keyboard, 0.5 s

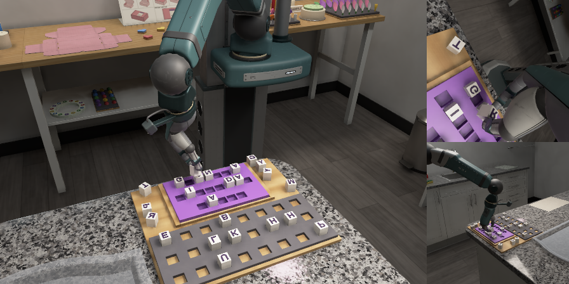R -44 490 668, 46 86 -22, -43 44 79, 8, tips 15 30 124, 16 62 126, 6 44 68. Base. Camera 561, 0 54 84, 100 0 0

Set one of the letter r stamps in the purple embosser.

> a12 f3 w1 i5 e11 j3 x8
